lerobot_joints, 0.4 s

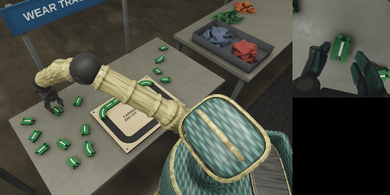R joints 124 3 -18 75 17 -51 4, 885 -410 58, -1 0 -100, -46 -89 0, 59. Torso joints 636. Base. Camera 221 263 1090, 9 -62 -78, -99 -14 0
{"j1.pos": 123.9, "j2.pos": 2.8, "j3.pos": -18.4, "j4.pos": 75.2, "j5.pos": 17.5, "j6.pos": -51.4, "j7.pos": 3.6, "grip.pos": 53, "t1.pos": 636.0, "forward.pos": 0.0, "left.pos": 0.0, "turn_left.pos": 0.0}

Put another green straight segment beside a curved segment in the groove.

{"j1.pos": 123.2, "j2.pos": 2.7, "j3.pos": -18.7, "j4.pos": 74.7, "j5.pos": 18.2, "j6.pos": -51.2, "j7.pos": 2.1, "grip.pos": 53, "t1.pos": 635.4, "forward.pos": 0.1, "left.pos": 0.0, "turn_left.pos": 0.0}
